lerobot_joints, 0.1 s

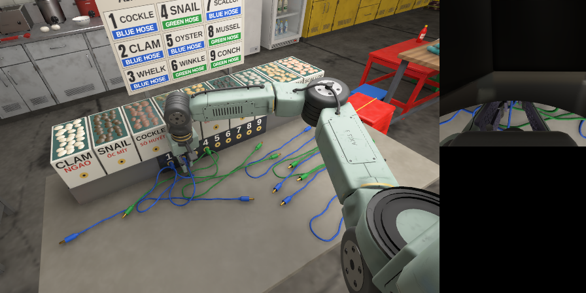R joints 34 100 -91 98 90 -83 65, 774 136 42, 18 0 -98, -1 -100 0, 13. Torso joints 615. Base. Camera 213 266 608, 68 -31 -67, -47 -88 -6
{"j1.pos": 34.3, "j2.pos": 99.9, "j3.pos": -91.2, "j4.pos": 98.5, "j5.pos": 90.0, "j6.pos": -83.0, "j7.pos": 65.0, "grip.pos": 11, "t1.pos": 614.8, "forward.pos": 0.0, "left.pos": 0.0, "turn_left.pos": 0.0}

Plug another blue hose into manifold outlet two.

{"j1.pos": 33.9, "j2.pos": 99.7, "j3.pos": -91.3, "j4.pos": 97.3, "j5.pos": 89.9, "j6.pos": -83.0, "j7.pos": 64.3, "grip.pos": 0, "t1.pos": 614.8, "forward.pos": 0.2, "left.pos": 0.0, "turn_left.pos": 0.0}
